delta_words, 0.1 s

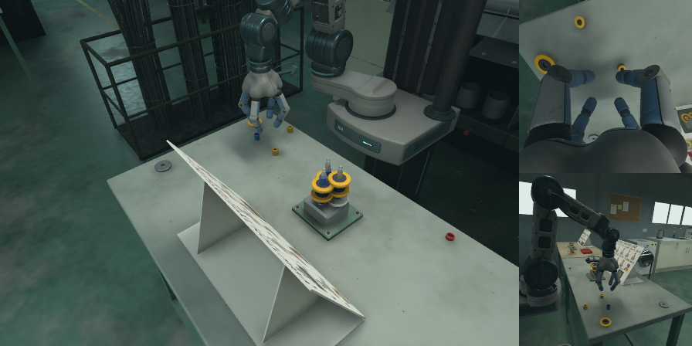R -20 550 878, 0 100 -1, -39 -1 -92, 56, tips 0 -37 157, 37 0 157, 0 38 157, -37 0 157. Base. Camera 1503, -4 65 76, 100 6 0

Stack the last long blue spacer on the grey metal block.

R left 20 down 33 away 36 tipaway 0t500500500i500500500m500500500r500500500 B500500500
